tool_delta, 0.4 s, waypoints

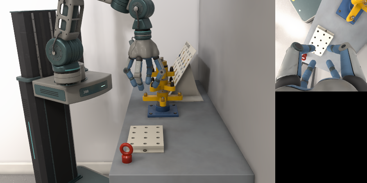R 14 266 986, 0 100 1, 94 0 -35, 57, tips 0 -38 157, 38 0 157, 0 38 157, -38 0 157. Base. Camera 482, -1 29 96, 100 4 0

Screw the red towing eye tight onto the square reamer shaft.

R410499548500500431501t500500500i500500500m500501500r499500500 B500500500
